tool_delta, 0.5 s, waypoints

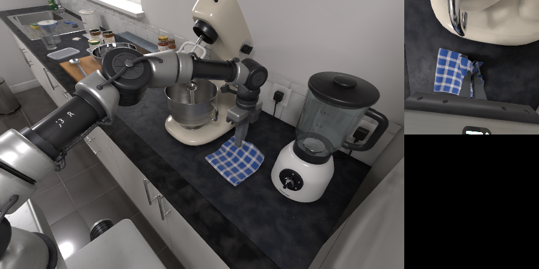R 146 559 590, 0 100 0, 73 0 68, 6. Camera 1521, 1 66 75, 100 -1 0

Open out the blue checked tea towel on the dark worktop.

R501497514500500500501
